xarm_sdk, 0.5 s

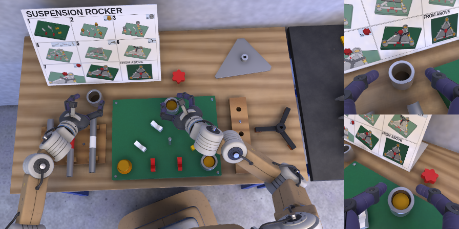R 503 -177 123, 79 15 -59, 19 -98 0, 45, tips 0 -31 146, 0 30 146. L 621 82 77, 66 -49 -57, -59 -80 0, 72, tips 0 45 146, 0 -44 147. Base. Camera 175 -52 1159, 26 -10 -96, -36 -93 0
right.set_servo_cartesian([502.6, -177.1, 122.6, 179.7, -53.8, 11.3])
right.set_gripper_position(301)
right.move_thumb(0.0, -31.2, 146.0)
right.move_index(0.0, 30.0, 146.1)
left.set_servo_cartesian([621.1, 82.0, 77.0, -179.7, -55.2, -36.7])
left.set_gripper_position(487)
left.move_thumb(0.0, 44.8, 146.2)
left.move_index(0.0, -44.0, 146.7)
base.move(0.0, 0.0, 0.0)

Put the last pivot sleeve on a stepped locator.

right.set_servo_cartesian([502.7, -176.9, 122.6, 179.6, -53.8, 11.4])
right.set_gripper_position(302)
right.move_thumb(0.0, -31.4, 146.0)
right.move_index(0.0, 30.4, 146.1)
left.set_servo_cartesian([636.4, 71.3, 42.6, -179.7, -55.2, -36.7])
left.set_gripper_position(408)
left.move_thumb(0.0, 39.5, 146.2)
left.move_index(0.0, -38.8, 146.7)
